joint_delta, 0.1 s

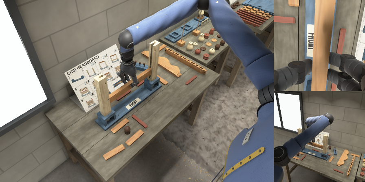R joints 116 41 -129 99 -71 13 164, 792 -359 901, -1 -9 -100, 94 -35 2, 18, tips 0 -20 175, 15 20 178, -15 20 177. Torso joints 638. Base. Camera 366 513 1889, 27 -62 -74, -91 -40 1

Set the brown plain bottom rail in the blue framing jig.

R469507515498504474500485t500524488i500479492m500479491 B500500500
